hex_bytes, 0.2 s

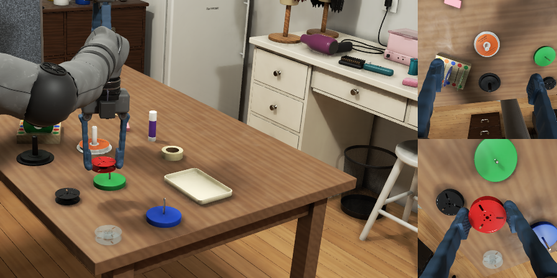R -191 590 1298, -1 100 -1, 96 1 29, 50. L -241 404 1581, 0 100 0, 35 0 -94, 124. Camera 680, 3 37 93, 100 -7 0

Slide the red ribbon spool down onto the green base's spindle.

99C89A85F8008008009C08007FF800800800800000
